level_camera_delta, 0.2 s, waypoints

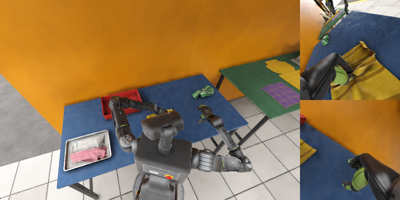R 401 970 717, -6 90 42, -10 -43 90, 52, tips 15 14 124, 21 81 125, 4 80 125, -13 81 122, -27 83 109. L 112 1092 737, 1 100 0, -95 1 -32, 0, tips 15 -37 125, 22 -50 126, 6 -50 126, -12 -47 121, -28 -49 110. Base. Camera 1909, -1 74 67, 100 2 0

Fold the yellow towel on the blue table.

R500500500t500500500i500500500r500500500l500500500 L499496500500501500500t505460479i496524488m499513493r500500500 B500500500
